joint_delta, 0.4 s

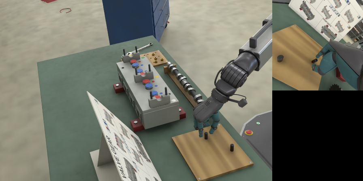R joints -29 82 170 -22 -51 38, 723 329 14, 0 0 -100, 100 0 0, 10, tips 15 27 122, 15 68 123, 6 36 87, -9 31 78, -18 32 70. Torso joints 626. Base. Camera 1156 1193 850, -19 -82 -55, -95 29 -12

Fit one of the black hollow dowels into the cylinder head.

R500500500500500500492t500507500i500498499m500500500r500500500l500501500
